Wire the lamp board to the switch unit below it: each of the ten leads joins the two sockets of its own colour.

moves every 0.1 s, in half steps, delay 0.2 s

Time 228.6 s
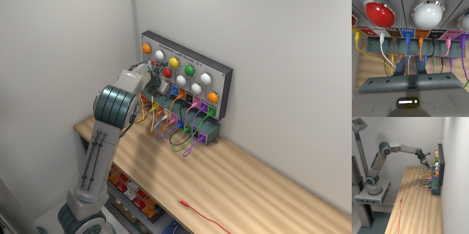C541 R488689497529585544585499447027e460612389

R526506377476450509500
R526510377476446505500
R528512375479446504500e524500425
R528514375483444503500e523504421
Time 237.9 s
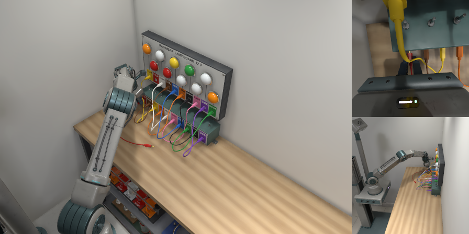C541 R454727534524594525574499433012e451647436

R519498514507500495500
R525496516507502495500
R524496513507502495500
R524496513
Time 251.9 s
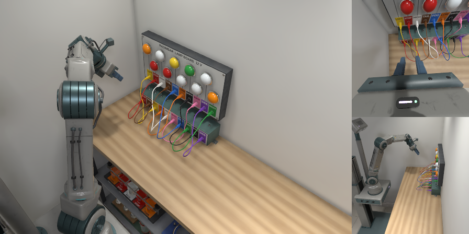C541 R439665501539582542574499433027e437608392

hold
hold
hold
hold
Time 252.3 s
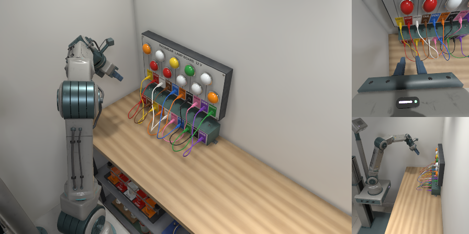C541 R439665501539582542574499433027e437608392

done
